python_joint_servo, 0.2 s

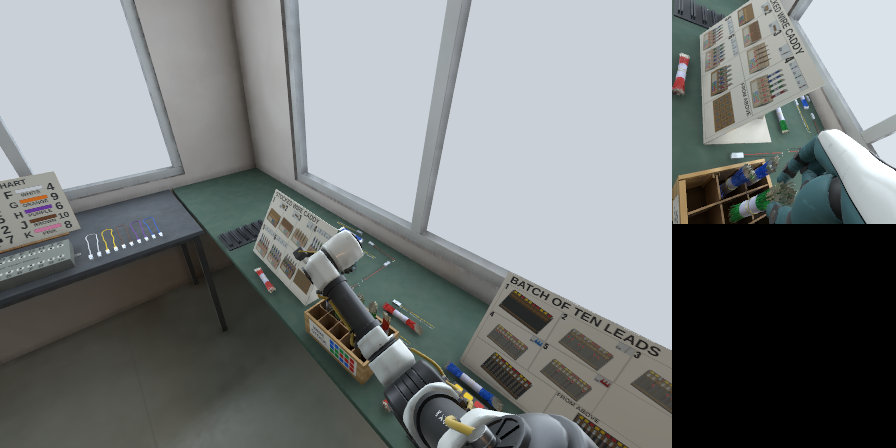R joints 24 26 87 1 -82 37, 530 -466 996, 0 -2 -100, 75 -66 1, 10, tips 15 30 124, 16 64 126, 7 45 63, -10 43 57, -21 40 52. Torso joints 448. Base. Head -40 32. Camera 61 -63 1573, 65 -55 -53, -64 -76 0
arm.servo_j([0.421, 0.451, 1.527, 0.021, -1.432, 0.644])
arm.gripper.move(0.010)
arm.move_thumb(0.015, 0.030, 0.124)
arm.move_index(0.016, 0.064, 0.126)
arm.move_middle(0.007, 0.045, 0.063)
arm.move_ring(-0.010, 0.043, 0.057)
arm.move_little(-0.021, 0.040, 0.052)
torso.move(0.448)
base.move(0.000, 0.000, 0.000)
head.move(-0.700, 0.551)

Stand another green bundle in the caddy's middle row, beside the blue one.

arm.servo_j([0.382, 0.425, 1.460, -0.009, -1.327, 0.664])
arm.gripper.move(0.000)
arm.move_thumb(0.017, 0.047, 0.119)
arm.move_index(0.018, 0.048, 0.120)
arm.move_ring(-0.010, 0.042, 0.057)
arm.move_little(-0.020, 0.040, 0.053)
head.move(-0.698, 0.551)
